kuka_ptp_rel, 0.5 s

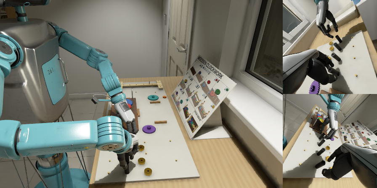R joints 42 68 -44 85 104 -62 -60, 463 -391 76, 0 0 -100, 49 87 0, 17, tips 15 25 124, 16 69 125, 7 44 74. L joints 68 -14 -86 63 43 -54 33, 454 -212 50, -1 0 -100, -65 76 0, 24, tips 16 -27 124, 24 -66 126, 7 -67 125. Torso joints 360. Base. Camera 480 -863 564, 5 89 -45, 100 -6 -1

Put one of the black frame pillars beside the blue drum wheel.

R: GRIP(16.5)
L: GRIP(9.2)
L: SET_thumb({thumb_x -0.8, thumb_y -5.6, thumb_z 0.0})
L: SET_index({index_x 0.1, index_y 9.4, index_z 0.2})
L: SET_middle({middle_x 0.0, middle_y 6.3, middle_z 0.1})
